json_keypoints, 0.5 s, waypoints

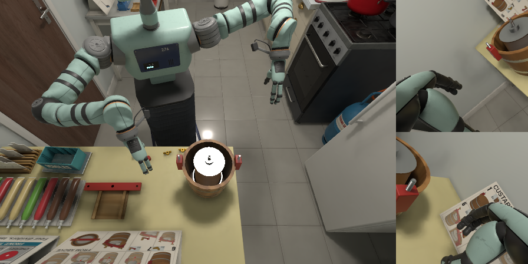R 555 -123 1006, 2 1 -100, 99 17 2, 46, tips 12 10 105, 18 68 106, 3 68 105. L 438 371 1095, 1 0 -100, -98 17 -1, 81, tips 13 10 103, 18 -89 104, 3 -90 105. Base. Camera 856 -7 1608, -52 12 -84, 26 97 -2
{"right": {"points": [553.4, -123.9, 1126.5, 523.1, -128.6, 1005.9, 587.9, -117.4, 1007.1], "thumb": [12.4, 10.0, 104.7], "index": [18.2, 68.3, 105.6], "middle": [3.3, 68.4, 105.3]}, "left": {"points": [436.9, 371.3, 1215.4, 388.2, 379.5, 1095.1, 487.2, 362.1, 1095.8], "thumb": [12.7, 10.3, 103.3], "index": [17.8, -89.0, 104.3], "middle": [3.4, -89.5, 105.2]}, "base": [0.0, 0.0, 0.000]}

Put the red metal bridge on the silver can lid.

{"right": {"points": [529.0, -291.1, 1036.3, 497.2, -285.5, 916.2, 562.0, -296.0, 916.5], "thumb": [12.3, 10.0, 104.7], "index": [18.2, 68.0, 105.5], "middle": [3.3, 67.9, 105.3]}, "left": {"points": [436.9, 370.3, 1215.8, 388.1, 378.7, 1095.4, 487.2, 361.3, 1096.1]}, "base": [0.1, -0.3, 0.000]}
